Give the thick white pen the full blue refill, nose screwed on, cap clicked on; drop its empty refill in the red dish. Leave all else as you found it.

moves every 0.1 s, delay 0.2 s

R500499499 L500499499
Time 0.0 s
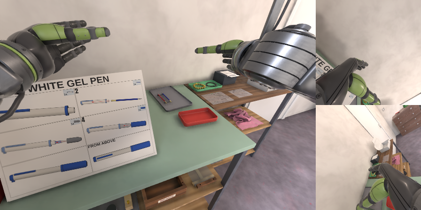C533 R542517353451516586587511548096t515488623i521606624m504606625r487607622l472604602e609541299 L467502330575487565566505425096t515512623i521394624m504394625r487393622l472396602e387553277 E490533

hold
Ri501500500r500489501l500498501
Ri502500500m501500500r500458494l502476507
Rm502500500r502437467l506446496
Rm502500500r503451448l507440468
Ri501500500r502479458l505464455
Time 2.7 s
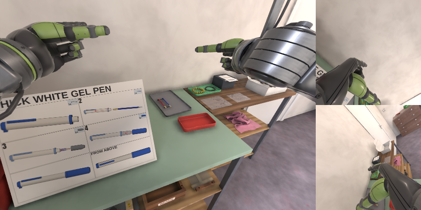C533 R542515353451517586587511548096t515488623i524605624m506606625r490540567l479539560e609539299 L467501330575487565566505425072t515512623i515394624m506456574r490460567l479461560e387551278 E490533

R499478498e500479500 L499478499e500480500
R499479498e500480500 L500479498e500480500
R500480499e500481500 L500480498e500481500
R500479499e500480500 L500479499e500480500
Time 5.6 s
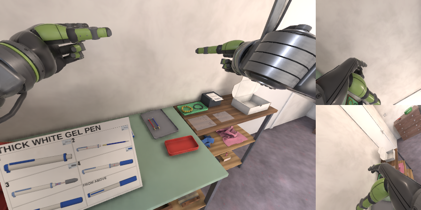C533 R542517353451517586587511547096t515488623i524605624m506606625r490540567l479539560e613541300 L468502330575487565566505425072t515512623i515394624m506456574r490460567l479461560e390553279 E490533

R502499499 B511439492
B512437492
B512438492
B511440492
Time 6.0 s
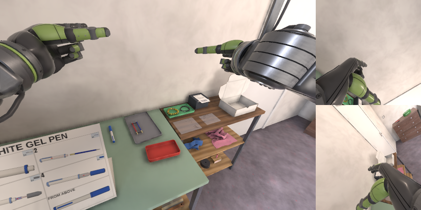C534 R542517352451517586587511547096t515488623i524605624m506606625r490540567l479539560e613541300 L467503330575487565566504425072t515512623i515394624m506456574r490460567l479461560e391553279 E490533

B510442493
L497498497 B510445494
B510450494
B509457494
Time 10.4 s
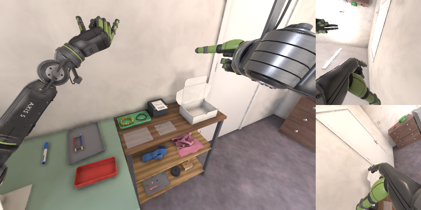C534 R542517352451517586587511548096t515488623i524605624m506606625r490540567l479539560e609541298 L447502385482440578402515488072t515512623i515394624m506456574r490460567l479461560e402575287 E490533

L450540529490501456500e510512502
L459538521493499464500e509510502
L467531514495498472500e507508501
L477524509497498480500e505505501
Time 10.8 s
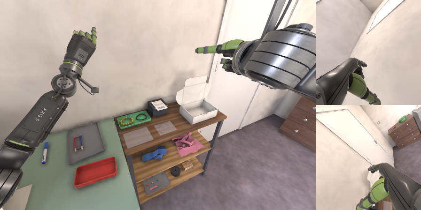C534 R542517352451517586587511548096t515488623i524605624m506606625r490540567l479539560e609541298 L423521400457479588434574485072t515512623i515394624m506456574r490460567l479461560e406580288 E490533

L486514504498499488500
L495505500
hold
hold
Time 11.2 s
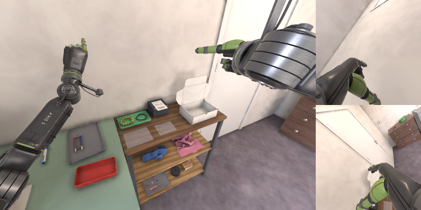C534 R542517352451517586587511548096t515488623i524605624m506606625r490540567l479539560e609541298 L414531404452495588455587481072t515512623i515394624m506456574r490460567l479461560e407582288 E490533

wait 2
L500497498
L500497497
L500497497
hold
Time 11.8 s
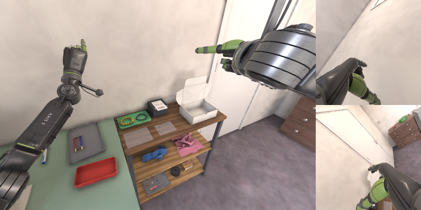C534 R542517352451517586587511548096t515488623i524605624m506606625r490540567l479539560e609541298 L414530404452495588455587481072t515512623i515394624m506456574r490460567l479461560e407582288 E490533

hold
hold
L495498498501499497500
L485499497502497491500
L471501495503495482500
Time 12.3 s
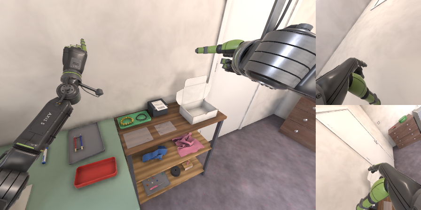C534 R542517352451517586587511548096t515488623i524605624m506606625r490540567l479539560e609541298 L414530404452495587455587481072t515512623i515394624m506456574r490460567l479461560e407582288 E490533

L456506492504492473500
L444516488505489466500
L435532484505486459500
L430550480504482454500
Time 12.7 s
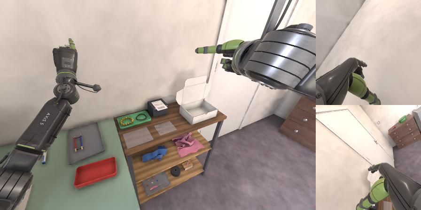C534 R542517352451517586587511548096t515488623i524605624m506606625r490540567l479539560e609541298 L399533402444507583486597482072t515512623i515394624m506456574r490460567l479461560e410585288 E490533

L431570475502480450500
L438588469502478448500
L447598464502476450500
L458601460503475454500
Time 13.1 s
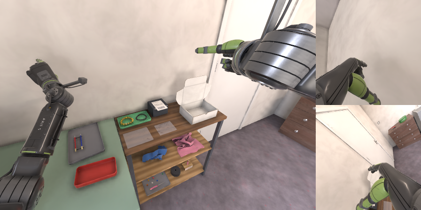C534 R542517352451517586587511548096t515488623i524605624m506606625r490540567l479539560e609541298 L370559392443544569556583493072t515512623i515394624m506456574r490460567l479461560e416593287 E490533

L470599457503474458500
L482592457501474464500
L492580459500476470500e512509499
L500566464499480476500
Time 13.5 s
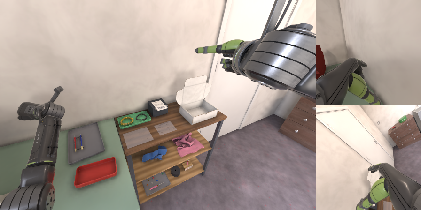C534 R542517352451517586587511548096t515488623i524605624m506606625r490540567l479539560e610541298 L355603375461575554592531524072t515512623i515394624m506456574r490460567l479461560e421599285 E490533

L504548473499485482500
L504528482499490489500
L502512491499495495500
hold
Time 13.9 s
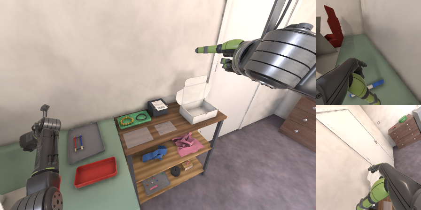C534 R542517352451517586587511548096t515488623i524605624m506606625r490540567l479539560e609541298 L355629362474586545588502548072t515512623i515394624m506456574r490460567l479461560e424603284 E490533

hold
hold
hold
hold
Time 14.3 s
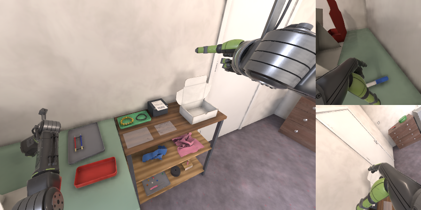C534 R542517352451517586587511548096t515488623i524605624m506606625r490540567l479539560e609541298 L355631361475587543587500550072t515512623i515394624m506456574r490460567l479461560e424602284 E490533

L500499500
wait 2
Lt500498501i500502501
L500499498500501500500t500488502i500511502
Lt500488501i500512501
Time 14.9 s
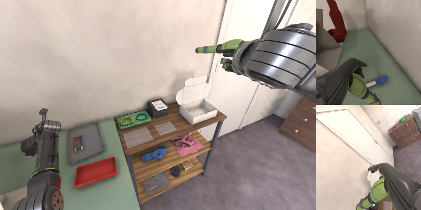C534 R542517352451517586587511548096t515488623i524605624m506606625r490540567l479539560e609541298 L355631361475587543587500550072t515512623i515395624m506456574r490460567l479461560e424602285 E490533

Lt500488501i500510500
Lt500493500i500506499
Li500509499
Lt500497498i500511500
